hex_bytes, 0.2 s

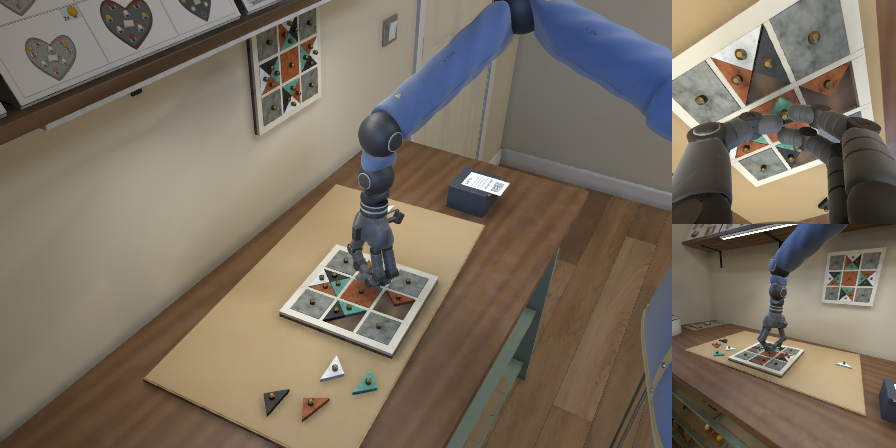R 71 941 1091, -4 100 -8, 53 -5 -84, 0, tips 0 -13 159, 15 13 161, -15 3 157. Base. Camera 1004, 0 58 81, 100 1 0

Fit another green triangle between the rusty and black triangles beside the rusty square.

8D072E80F7ED7E3665FFF800800800800800800800800800800800800
